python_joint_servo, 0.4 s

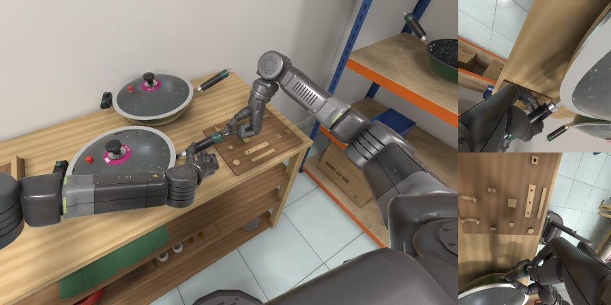R joints 53 40 -42 76 89 -98 141, 509 -207 155, 15 88 -45, -45 -34 -83, 0, tips 14 41 125, 17 50 125, 6 45 64, -10 42 57, -22 41 52. L joints 75 8 -112 92 8 -51 -53, 520 -111 107, 97 -25 -2, 13 44 89, 24, tips 15 -27 124, 24 -66 126, 7 -66 125, -10 -43 55, -22 -42 51. Torso joints 385. Base. Head -22 50. Camera 64 -31 633, 59 -24 -77, -38 -93 0
right.servo_j([0.926, 0.699, -0.733, 1.325, 1.548, -1.718, 2.456])
right.gripper.move(0.000)
right.move_thumb(0.014, 0.041, 0.125)
right.move_index(0.017, 0.050, 0.125)
right.move_middle(0.006, 0.045, 0.064)
right.move_ring(-0.010, 0.042, 0.057)
right.move_little(-0.022, 0.041, 0.052)
left.servo_j([1.313, 0.136, -1.961, 1.609, 0.145, -0.884, -0.921])
left.gripper.move(0.024)
left.move_thumb(0.015, -0.027, 0.124)
left.move_index(0.024, -0.066, 0.126)
left.move_middle(0.007, -0.066, 0.125)
left.move_ring(-0.010, -0.043, 0.055)
left.move_little(-0.022, -0.042, 0.051)
torso.move(0.385)
base.move(0.000, 0.000, 0.000)
head.move(-0.385, 0.871)

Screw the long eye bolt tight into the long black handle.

right.servo_j([0.926, 0.699, -0.733, 1.326, 1.547, -1.717, 2.455])
right.gripper.move(0.008)
right.move_thumb(0.015, 0.027, 0.124)
right.move_index(0.015, 0.065, 0.124)
right.move_middle(0.006, 0.044, 0.073)
right.move_ring(-0.010, 0.041, 0.062)
right.move_little(-0.022, 0.040, 0.057)
left.servo_j([1.313, 0.137, -1.960, 1.609, 0.144, -0.883, -0.920])
left.gripper.move(0.009)
left.move_thumb(0.017, -0.042, 0.120)
left.move_index(0.023, -0.060, 0.124)
left.move_middle(0.006, -0.054, 0.120)
left.move_ring(-0.010, -0.043, 0.056)
left.move_little(-0.021, -0.042, 0.051)
